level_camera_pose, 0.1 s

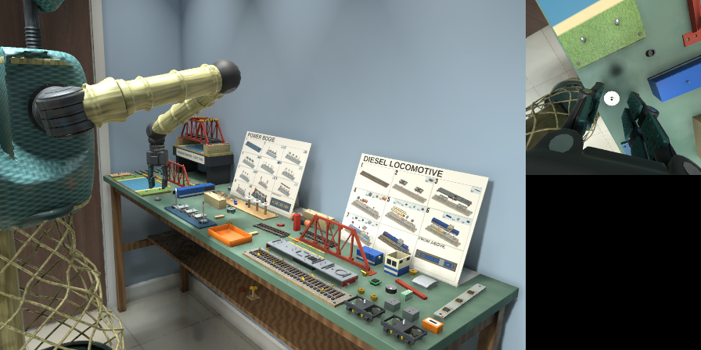R -442 459 1771, 0 100 0, 100 0 -5, 42. Base. Camera 529, 1 22 97, 100 -3 0
R390615693500600500600500495042 B500500500

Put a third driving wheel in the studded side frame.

R390622693500600500599500489042
